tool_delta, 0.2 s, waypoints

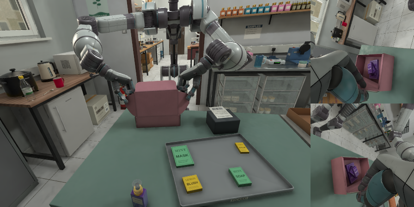R -162 316 698, 28 85 -46, 81 4 58, 0, tips 22 45 153, 26 66 155, 9 54 89. L 129 313 691, -31 84 -44, 78 -4 -62, 1, tips 21 -39 153, 25 -66 155, 9 -55 92. Base. Camera 479, -3 45 89, 100 7 0

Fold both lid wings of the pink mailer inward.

R502507499505496509500t501516495i502484494m500500496 L502493499495496492499t502485495i502510495m500500496 B500500500
